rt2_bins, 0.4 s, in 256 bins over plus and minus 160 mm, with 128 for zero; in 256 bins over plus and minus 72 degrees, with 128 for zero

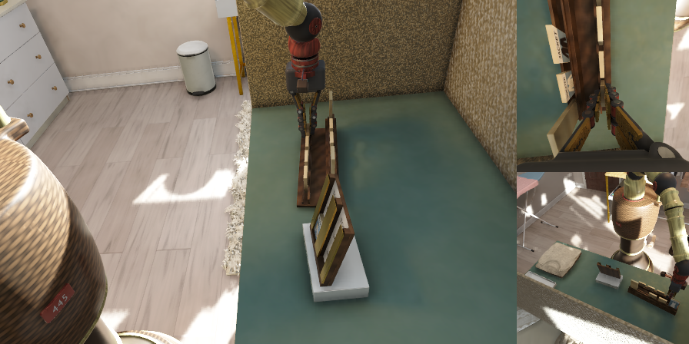R 425 656 53, 0 0 -100, -97 -26 0, 7. Camera 691 -162 632, -36 68 -64, 92 37 -12

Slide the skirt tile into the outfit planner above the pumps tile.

0 128 127 145 128 128 128 255
